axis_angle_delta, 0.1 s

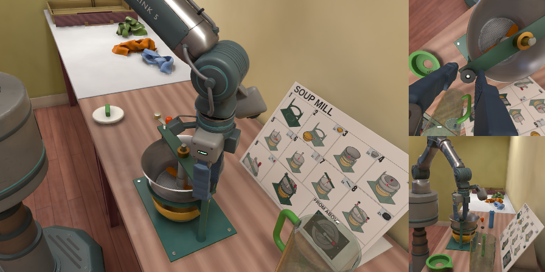R 252 -620 974, 6 2 -100, 96 29 6, 39. Camera -125 -855 1413, 66 45 -60, 61 -79 8

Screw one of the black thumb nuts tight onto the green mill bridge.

position: -0.5 0.7 -0.1; rotation: 0.00 0.00 1.00 30.0
